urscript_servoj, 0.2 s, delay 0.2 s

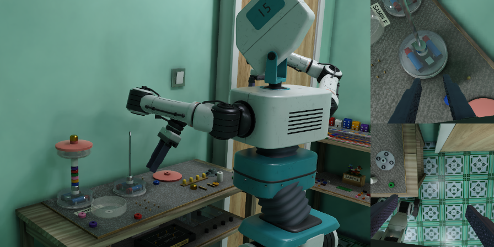R joints 122 58 -93 98 -70 111 -137, 420 -320 316, 0 0 -100, 0 -100 0, 128. L joints 97 27 -107 99 -103 100 -35, 484 222 95, 14 48 -87, 96 -28 -1, 42. Torso joints 364. Base. Camera -855 1059 621, 78 -58 -21, -59 -81 3
servoj([2.1260, 1.0201, -1.6300, 1.7081, -1.2141, 1.9342, -2.3958]) # right
rq_move(0) # right
servoj([1.6851, 0.4703, -1.8719, 1.7263, -1.8030, 1.7441, -0.6100]) # left
rq_move(172) # left
set_torso([0.364])
set_base([0.000, 0.000, 0.0000])

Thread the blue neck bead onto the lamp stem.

servoj([2.1261, 1.0204, -1.6296, 1.7081, -1.2126, 1.9341, -2.3955]) # right
servoj([1.6105, 0.3090, -1.8651, 1.5001, -1.7922, 1.7330, -0.5587]) # left
